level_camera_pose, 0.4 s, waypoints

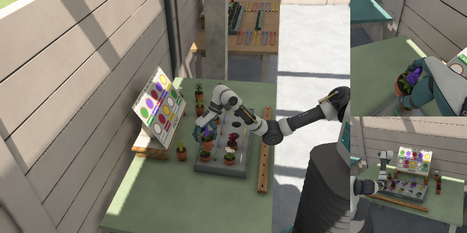R 56 974 1074, 7 96 -26, -97 0 -25, 52, tips 15 12 124, 24 78 125, 6 79 125, -10 41 57, -21 41 52. Base. Camera 1161, -6 61 79, 100 9 0
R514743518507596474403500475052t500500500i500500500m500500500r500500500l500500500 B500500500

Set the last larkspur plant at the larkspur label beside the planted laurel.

R516743544507596474403500475037t501510499i499495500m500495499r500502499
